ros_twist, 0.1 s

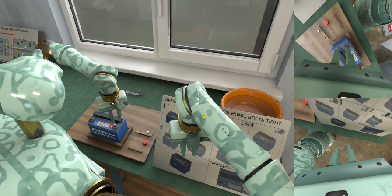R 401 -263 228, 0 -1 -100, 63 -77 1, 21. L 416 71 164, 0 0 -100, -84 54 0, 18. Base. Camera 56 -415 772, 57 49 -66, 60 -80 -8

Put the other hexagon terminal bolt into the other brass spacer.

right_twist: {linear: {x: 0.000, y: 0.000, z: 0.000}, angular: {x: 0.00, y: 0.00, z: 0.00}}
right_gripper: {position: 0.021}
left_twist: {linear: {x: 0.042, y: -0.023, z: -0.020}, angular: {x: -0.07, y: -0.01, z: 1.57}}
left_gripper: {position: 0.018}
cmd_vel: {linear: {x: 0.000, y: 0.000}, angular: {z: 0.00}}
